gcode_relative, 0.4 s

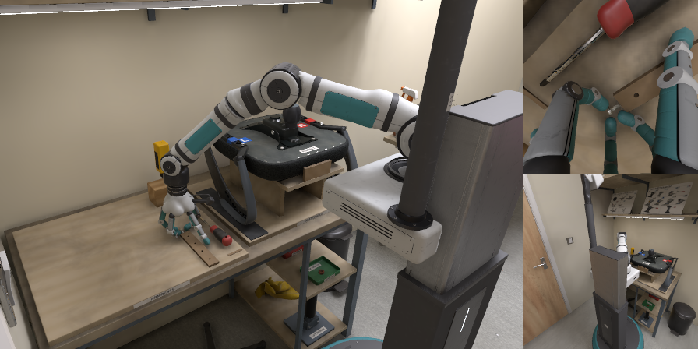R 579 411 20, 0 -1 -100, 0 100 -1, 21, tips 0 -18 133, 109 -35 133, 11 15 132, -11 15 132, -112 -36 130. Base. Camera -426 854 791, 71 -54 -46, -60 -80 2

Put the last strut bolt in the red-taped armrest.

G91 G1 X0.0 Y0.0 Z0.0 A0.0 B0.0 C0.0 S8.0
M100 (thumb) 0.0 8.4 -0.1
M100 (middle) -4.4 -5.3 0.1
M100 (ring) 4.4 -5.8 0.2
